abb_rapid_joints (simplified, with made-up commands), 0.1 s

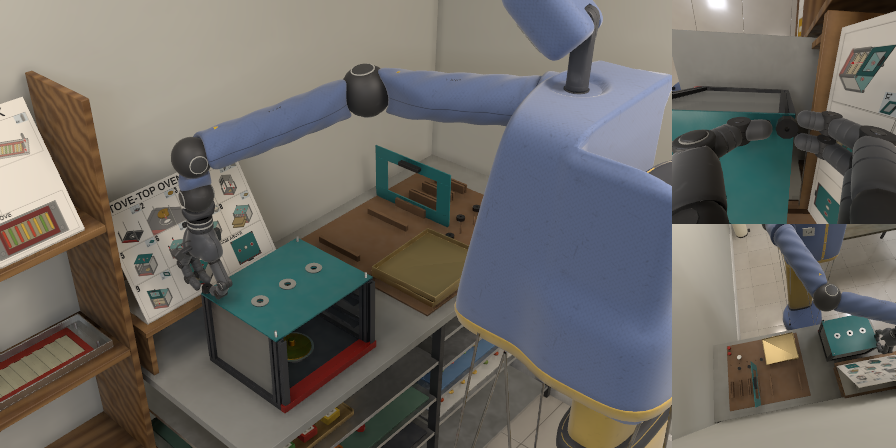R joints 85 -12 -100 61 -80 -1 164, 780 302 226, 1 0 -100, 100 -2 1, 27, tips 0 -25 158, 15 24 160, -15 24 160. Torso joints 907. Base. Camera -581 1253 1440, 59 -60 -54, -72 -69 -2
MoveAbsJ [85.2,-11.5,-99.6,60.8,-80.0,-0.8,163.9], v10, fine, tool0;
g_MoveTo 27.4;
Set_thumb [0.0,-25.5,158.0];
Set_index [15.2,24.5,160.1];
Set_middle [-15.2,24.4,159.9];
Set_torso [907.3];
Set_base [0.0,0.0,0.0];

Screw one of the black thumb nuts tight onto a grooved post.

MoveAbsJ [85.7,-11.5,-100.4,61.1,-79.5,0.1,159.7], v40, fine, tool0;
g_MoveTo 27.2;
Set_thumb [0.0,-25.4,158.1];
Set_index [15.2,24.6,159.9];
Set_middle [-15.2,24.6,159.8];
